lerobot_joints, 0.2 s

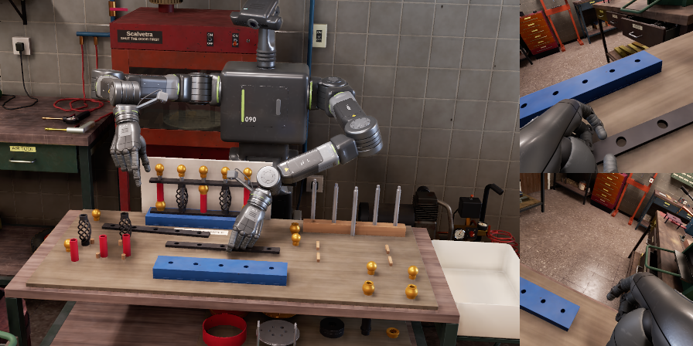R joints 105 52 -95 81 90 -59 36, 604 -279 1134, 0 26 -97, 100 0 0, 60, tips 15 -7 125, 15 93 125, 6 43 75, -10 40 66, -22 39 60. L joints 84 18 -109 89 39 -42 105, 531 -59 897, 0 -40 -91, -100 7 -3, 11, tips 18 -28 108, 18 -64 108, 6 -45 63, -10 -43 56, -22 -42 51. Torso joints 341. Base. Camera 2189 118 1755, -93 -6 -35, -7 100 3
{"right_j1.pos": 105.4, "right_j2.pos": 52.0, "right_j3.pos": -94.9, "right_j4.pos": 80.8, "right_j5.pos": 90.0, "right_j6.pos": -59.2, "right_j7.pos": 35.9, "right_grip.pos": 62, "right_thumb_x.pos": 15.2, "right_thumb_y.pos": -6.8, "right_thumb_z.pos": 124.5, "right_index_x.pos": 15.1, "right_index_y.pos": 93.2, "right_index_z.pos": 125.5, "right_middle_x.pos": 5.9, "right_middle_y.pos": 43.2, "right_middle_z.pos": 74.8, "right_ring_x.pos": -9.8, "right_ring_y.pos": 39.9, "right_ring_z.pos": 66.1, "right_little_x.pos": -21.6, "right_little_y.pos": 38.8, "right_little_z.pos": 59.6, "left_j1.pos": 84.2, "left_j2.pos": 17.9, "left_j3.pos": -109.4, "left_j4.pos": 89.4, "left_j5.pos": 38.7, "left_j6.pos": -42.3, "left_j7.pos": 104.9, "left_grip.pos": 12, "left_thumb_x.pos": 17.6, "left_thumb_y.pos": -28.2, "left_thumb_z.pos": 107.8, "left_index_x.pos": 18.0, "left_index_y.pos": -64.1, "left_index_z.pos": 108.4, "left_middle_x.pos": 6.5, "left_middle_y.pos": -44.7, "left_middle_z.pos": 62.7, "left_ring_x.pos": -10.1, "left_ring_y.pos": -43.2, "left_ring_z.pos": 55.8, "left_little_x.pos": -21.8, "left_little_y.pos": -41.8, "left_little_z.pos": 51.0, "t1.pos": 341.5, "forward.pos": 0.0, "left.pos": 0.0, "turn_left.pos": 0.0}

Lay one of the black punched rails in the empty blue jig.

{"right_j1.pos": 105.5, "right_j2.pos": 52.0, "right_j3.pos": -94.9, "right_j4.pos": 81.0, "right_j5.pos": 89.9, "right_j6.pos": -59.2, "right_j7.pos": 36.0, "right_grip.pos": 49, "right_thumb_x.pos": 15.2, "right_thumb_y.pos": 3.2, "right_thumb_z.pos": 124.5, "right_index_x.pos": 15.0, "right_index_y.pos": 83.2, "right_index_z.pos": 115.5, "right_middle_x.pos": 5.9, "right_middle_y.pos": 43.2, "right_middle_z.pos": 74.7, "right_ring_x.pos": -9.8, "right_ring_y.pos": 39.9, "right_ring_z.pos": 65.9, "right_little_x.pos": -21.4, "right_little_y.pos": 38.8, "right_little_z.pos": 59.5, "left_j1.pos": 86.8, "left_j2.pos": 18.6, "left_j3.pos": -108.3, "left_j4.pos": 91.4, "left_j5.pos": 41.6, "left_j6.pos": -43.9, "left_j7.pos": 103.5, "left_grip.pos": 0, "left_thumb_x.pos": 19.6, "left_thumb_y.pos": -54.2, "left_thumb_z.pos": 90.8, "left_index_x.pos": 22.9, "left_index_y.pos": -39.1, "left_index_z.pos": 90.4, "left_middle_x.pos": 6.0, "left_middle_y.pos": -44.5, "left_middle_z.pos": 63.3, "left_ring_x.pos": -10.2, "left_ring_y.pos": -43.5, "left_ring_z.pos": 55.6, "left_little_x.pos": -21.1, "left_little_y.pos": -40.9, "left_little_z.pos": 51.6, "t1.pos": 341.7, "forward.pos": 0.0, "left.pos": -0.1, "turn_left.pos": 0.0}
